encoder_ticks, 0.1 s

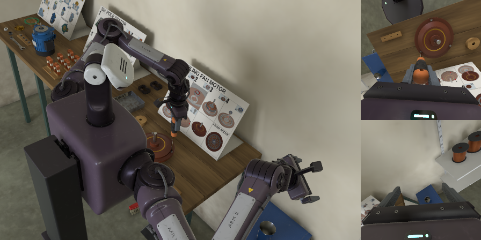R joints 81 112 -53 127 -60 -4 -39, 464 -462 426, 81 -9 -57, -34 -88 -33, 110. L joints 114 31 -114 105 -73 15 144, 466 117 206, 2 0 -100, 33 94 0, 31. Torso joints 820. Base. Camera -334 -700 1266, 53 52 -67, 75 -65 9
2966,3325,1443,3494,1365,2007,1601,110,3342,2398,747,3248,1223,2223,3683,31,820,0,0,2048

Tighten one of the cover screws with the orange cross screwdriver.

2965,3324,1443,3493,1365,2007,1601,110,3367,2385,704,3254,1264,2239,3441,22,821,0,0,2048
